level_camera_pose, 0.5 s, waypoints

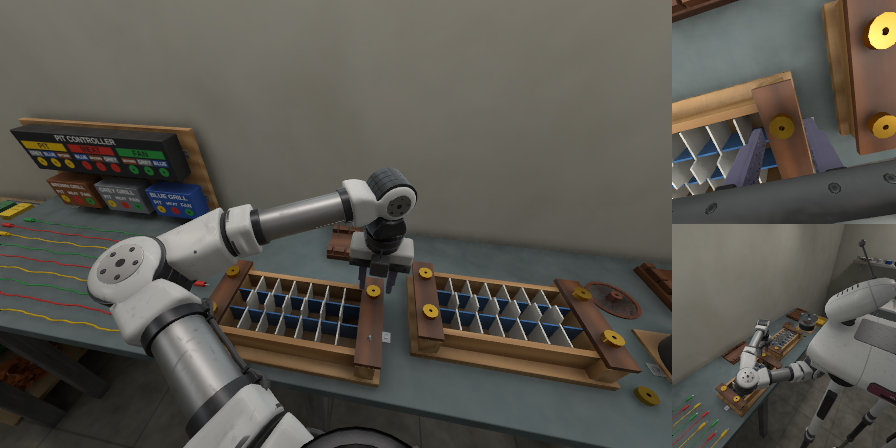R 84 434 337, 0 100 0, 98 0 -20, 44. Base. Camera 1410, 0 63 78, 100 0 0
R521609334500600500598500480044 B500500500

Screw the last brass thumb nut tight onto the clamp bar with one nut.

R560604331500600500598500517044
